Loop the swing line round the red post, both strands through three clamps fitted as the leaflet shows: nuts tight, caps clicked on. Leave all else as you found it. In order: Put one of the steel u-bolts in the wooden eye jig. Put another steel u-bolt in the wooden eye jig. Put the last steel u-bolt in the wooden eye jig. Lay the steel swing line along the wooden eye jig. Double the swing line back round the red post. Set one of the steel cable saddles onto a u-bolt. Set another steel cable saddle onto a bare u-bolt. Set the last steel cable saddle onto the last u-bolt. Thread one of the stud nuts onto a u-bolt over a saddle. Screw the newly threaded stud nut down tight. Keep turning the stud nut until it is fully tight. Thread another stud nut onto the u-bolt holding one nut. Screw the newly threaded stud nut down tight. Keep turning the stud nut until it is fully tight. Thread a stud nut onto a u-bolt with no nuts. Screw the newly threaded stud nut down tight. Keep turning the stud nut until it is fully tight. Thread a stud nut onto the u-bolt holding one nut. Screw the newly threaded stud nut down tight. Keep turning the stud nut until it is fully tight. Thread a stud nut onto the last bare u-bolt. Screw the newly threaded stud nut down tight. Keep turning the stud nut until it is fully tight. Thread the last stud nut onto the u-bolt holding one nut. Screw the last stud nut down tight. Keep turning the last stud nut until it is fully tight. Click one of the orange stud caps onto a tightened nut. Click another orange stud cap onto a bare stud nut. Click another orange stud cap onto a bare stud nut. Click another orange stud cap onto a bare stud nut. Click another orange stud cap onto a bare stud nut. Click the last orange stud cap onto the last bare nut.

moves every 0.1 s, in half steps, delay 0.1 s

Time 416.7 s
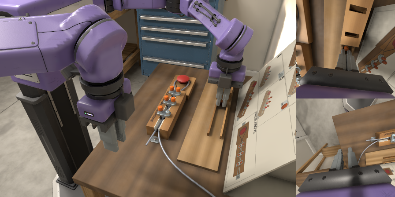C537 R480586325500600500541500591018e400525300 L552613387500600500592500462007e525551466

L500488500500480500500e500498500
L501486502500456500500e501492504
L502486501500434500500
L501492504500420500500
L502494501500414500500
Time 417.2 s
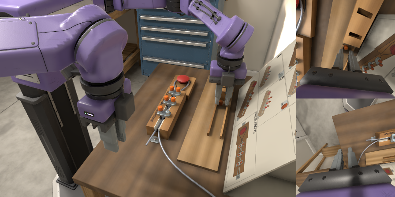C537 R480586324500600500541500591018e400525300 L553611387500600500599500488018e525549466

L502494501500412500500e498478501
L503494503500412500500
L503494505500412500500e499486504
L504496507500412500500
L504498509500412500500
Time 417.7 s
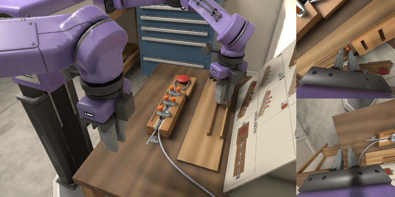C537 R480586324500600500541500591018e400525300 L553610388500600500587500550018e525545466

L504500509500412500500
L504498507500420500500e499482502
L504498507500430500500e499488504
L503498505500454500500
L503500503500476500500
